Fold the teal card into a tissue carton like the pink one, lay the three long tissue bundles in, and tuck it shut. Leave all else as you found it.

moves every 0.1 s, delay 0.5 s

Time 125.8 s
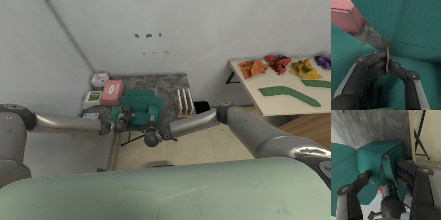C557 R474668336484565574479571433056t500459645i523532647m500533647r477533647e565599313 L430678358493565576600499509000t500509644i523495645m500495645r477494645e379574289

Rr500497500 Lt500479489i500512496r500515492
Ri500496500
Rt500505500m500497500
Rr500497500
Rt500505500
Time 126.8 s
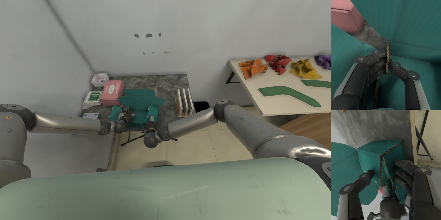C557 R473668337484565575479572434048t500463645i523529647m500529646r477529646e563598314 L430678358493565576600499509000t500509644i523495646m500495645r477494645e379574288

Rt500505500e489496503 Li500512495m500511495r500516491
Ri500496500r500497500e487496503
Rm500497499e485495503
Rt500505499m500497499r500496499e483493503
Rt500505499i500496499m500497499e481491504
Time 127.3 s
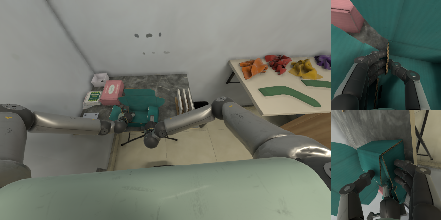C557 R473668336484564575479572434045t500465644i523527646m500527647r477528647e559595316 L430678358493565576600499509000t500509644i523495646m500495645r477494645e379574288

Rt500505499r500496499e479488505
Rm500498500e476485505
Rt500503500i500498500r500498500e473482505
R500500500t500502500m500500501e471479505
Rt500501500r500499500e468475504
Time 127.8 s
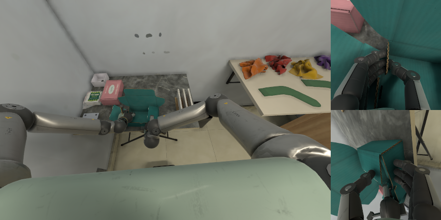C557 R473668337484564575479572434042t500466645i523526647m500526646r477526647e551591318 L430678358493565576600499509000t500509644i523495646m500495645r477495645e379574288

R501500500497500499500t500505500i500497500m500499500r500498500e474471505
R501500500491499498500t500505499e490469509
R501501500485497496500t500506499m500497499r500497499
R501502501481496490500i500497499m500497499r500496499
R501502501478496486500m500497499 L501507498497502501500t500480489r500517490
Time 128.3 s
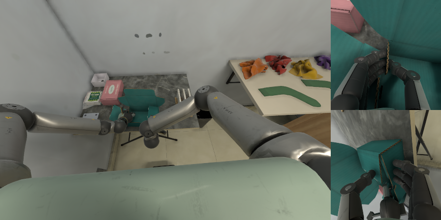C557 R473668337484564575479572434041t500467645i523525646m500525647r477525646e537581320 L430678358493565576600499509000t500509644i523495646m500495645r477495645e380574288

R501502502476497485500t500504500 L500507498498504501500
R501502502478499488500i500498500m500498500 L499507498498506501500
R501502500485500494500t500504499r500498500 L498508498498506501500
R501501499492500498500t500504499i500498500m500498500 L498507498498506501500
R501501498495500500500t500506499i500497500m500497500r500497500 L498507498498507501500
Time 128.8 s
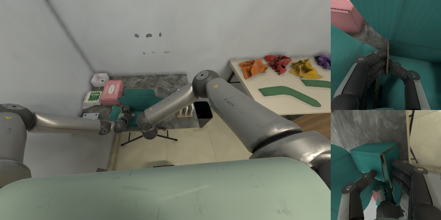C557 R473669337491584554491553416035t500470644i523521646m500522646r477522646e536568324 L430678358493565575600500509000t500510644i523495646m500495645r477495645e379573288

R501500498495500500500t500506499 L499507498498506501500
R501500498494500501500t500507499i500497500m500497500r500497500
R501501498493500501500t500508499i500497500m500497500r500497500 L500507498
R502502499491500500500t500508498i500496499m500496499r500496499
R503502499491500500500t500509498i500496499m500496499r500496499
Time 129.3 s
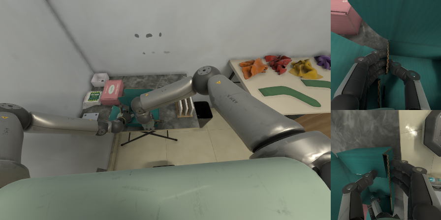C557 R474670336501595531497531405029t500472644i523518646m500519646r477519646e536566324 L429678358501565576600500499000t500510644i523495646m500495645r477495645e378572287

R502502498494500501500t500509498i500495499m500495499r500495499
Rt500508498i500496499r500496499
R502502499499501500500t500508498i500495499m500495499r500495499
Rt500508498i500495499m500495499r500495499
Rt500507498i500495499m500495499r500495499 Li500511496r500517490
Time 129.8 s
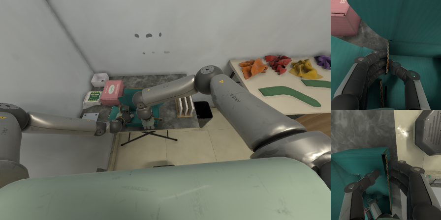C557 R474670336500598518497518402019t500479643i523514645m500515645r477515645e538566325 L429678358502565576600500498000t500510644i523495646m500495645r477495645e378571287

R501499500500500500500t500507498i500495499m500495499r500495499 L501499500500500500500
Rt500507498i500494499m500495499r500494499
Rt500507498i500494499m500495499r500494499
Rt500507498i500494499m500494499r500493499 L500502498
R500500499t500509497i500493498m500493498r500492498
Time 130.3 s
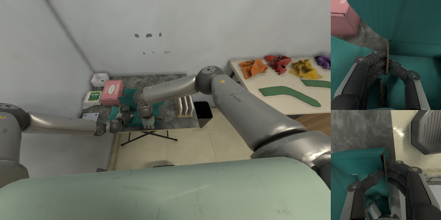C557 R474670335500599516497516401003t500488641i523509644m500509644r477509644e539566325 L429678358502565576600500498000t500510644i523495646m500495645r477495645e378571287

L500505498499501501500
R501502499498500500500t500511495i500492497m500493497r500491496 L500510497497502501500
R502504498496500500500t500512494m500493497 L499512496496502501500
R502504498495500500500t500514493i500491496m500492497r500490496 L499512496
R502504498495500500500t500515493i500492497 Lt500477487i500514493r500509496
R502505498t500516492m500492497
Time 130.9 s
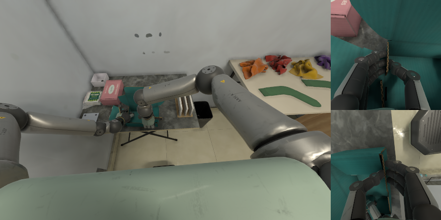C557 R474670335500599516497516401000t500490641i523506645m500507645r477507645e539566325 L429677358501564576600500498000t500510644i523495647m500495645r477496644e378571287

Rt500517491i500491496m500492497
hold
Rt500518491m500491497r500490496
hold
hold
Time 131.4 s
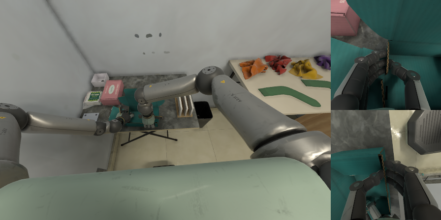C557 R474671335500600509497509400000t500490641i523505645m500505644r477506645e539567325 L429678358502565576600500498000t500509643i523495646m500495645r477495645e377571287

R502504499498500500500 Lt500487494i500508497m500506497r500506497
R501504500497500500500 Lt500499500i500501500m500501500r500501500
R501505501497500500500 Lt500501500i500499500m500499500r500499500
R500505502497500500500 L500507498
L502496496t500500499r500498500
L503484493t500500499i500499500m500499500
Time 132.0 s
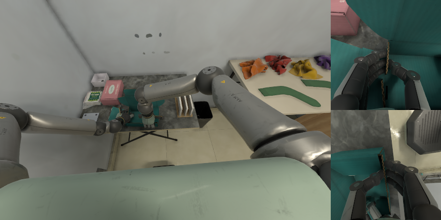C557 R474670335500600508497508400000t500490641i523505645m500505645r477506645e539567325 L429678358502565576600500498000t500509643i523495646m500495645r477494645e377571287

Rt500516492i500489496m500489495r500488495 L503472493t500503499i500497499m500496499r500496500
L504467493
L504468493m500497500
L504474494t500500501i500499500m500499500
L502485497t500500501i500496501m500498501r500497501
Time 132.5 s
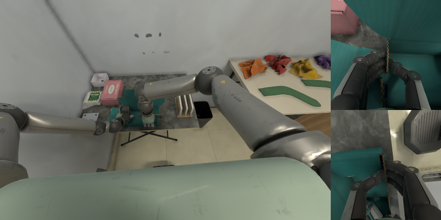C557 R474670335500600504497504400000t500491641i523506645m500506646r477507646e539567325 L430675355502567574600500497002t500512644i523492647m500492646r477493645e376569286

L501495499t500501501m500497501r500497501
Li500496501r500497501
hold
Lt500501501m500498501
Lt500501501r500499500
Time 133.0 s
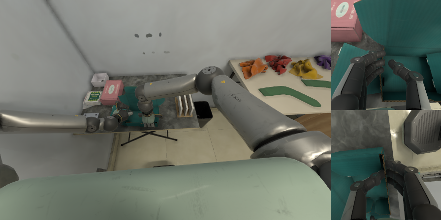C557 R474670336500600504497504400000t500491641i523505646m500506646r477507646e539567325 L431662353502567574600501497008t500514644i523489646m500489645r477489646e370562281

hold
L500500500
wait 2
L494491501498500496500t500502500i500498500m500498500r500498500
L487480502496500492500t500505500i500494500m500495500r500495500
L478468504493500488500t500509500i500491500m500492500r500491500e476481463
L470462505491499486500t500511500i500489500m500489500r500489500
L462467505492497490500t500512500i500488500m500488500r500488500
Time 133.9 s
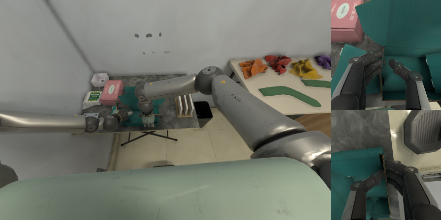C557 R474670335500600504497504400000t500491641i523505646m500506646r477507646e539567325 L431662353502567574600501497013t500516645i523486646m500486647r477486646e370562281

L457476505494495496500
Rt500515492i500489494r500488494 L450489506496493503500i500495500
L446500506498492508500
L445505506499491511500
L448507505499491511500e499497501
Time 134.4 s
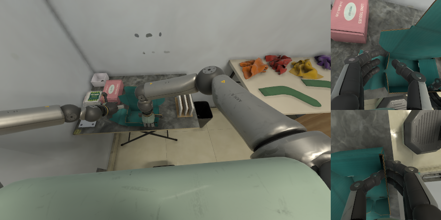C557 R474670336500600505497505400000t500491641i523505646m500506646r477506646e539566325 L418647355514574566598481500033t500526645i523475646m500475647r477475646e360552263

L459513504499493509500
L472520504499495506500
L484531503499497504500
L494537504
L500541503
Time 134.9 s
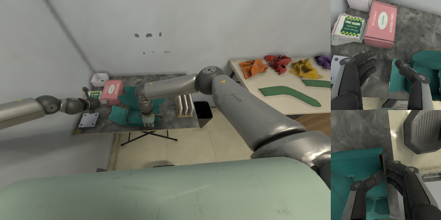C557 R474671336500600504497504400000t500491641i523505645m500506645r477506645e539567325 L386647358493577563598495517044t500531645i523470646m500470647r477470646e358550256

L501541502
L501535501
L501526501
L501514500
L501504500
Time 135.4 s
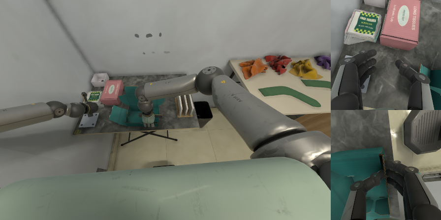C557 R474671335500600504497504400000t500491641i523505645m500506645r477506645e539567325 L380666360487577562598500520044t500531645i523470646m500470647r477470646e361556265

hold
hold
Rt500515493i500489495m500488494
hold
hold
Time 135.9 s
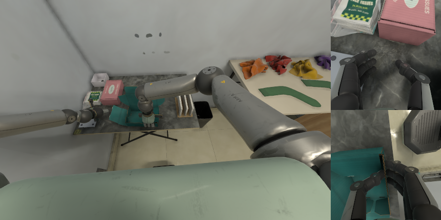C557 R474671335500600504497504400000t500491641i523505645m500506645r477506645e539567325 L380676360487577562598500520044t500531645i523470646m500470647r477470646e364562270

L501498500
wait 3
L507497500501500495500
L513494500503500489500
L518491499504500484500e496498493
L521490499504500481500
L523490501504500480500
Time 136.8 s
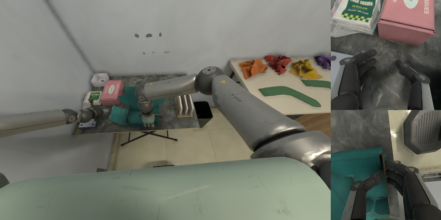C557 R474671335500600504497504400000t500491641i523505645m500506645r477506645e539567325 L380675360487577562598500520044t500531645i523470646m500470647r477470646e364561270

L523491500504500481500
L525490500504500480500
L526489499504500481500
L530486499504500485500
L535485499503501490500
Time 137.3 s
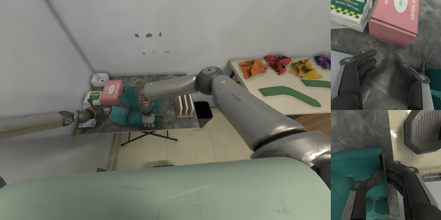C557 R474670335500600504497504400000t500491641i523505645m500506645r477506645e539567325 L389672361506574567595474520044t500531645i523470646m500470647r477470646e362561266

R501504500 L539487500501501496500
L541491500499500502500
L542495499499500505500
L540500499499500507500e512502524
L536508499499502507500
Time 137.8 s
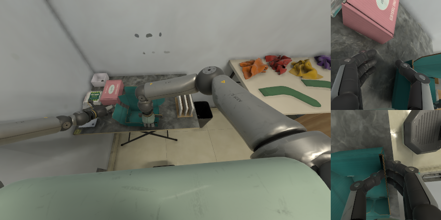C557 R474670336500600504497504400000t500491641i523505645m500506645r477506645e539567325 L404666361529563572581444517044t500531645i523470646m500470647r477470646e361563263

L530514500499504507500
L521518500498507507500t500502500
L513518501499509508500
L507516501499509508500
L505515501499508508500t500502500
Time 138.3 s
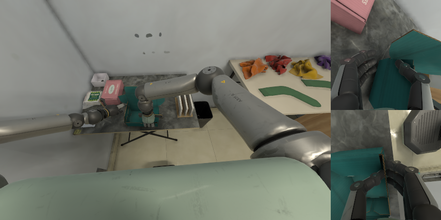C557 R474671336500600504497504400000t500491641i523505645m500506645r477506645e539567325 L427664361525566571585450517043t500530645i523470646m500470647r477470646e366564272

L503512502499507508500
L502509501500506508500r500503500
L501505501500504505500r500504500
L500503500
Lt500498500i500501500m500501500r500501500
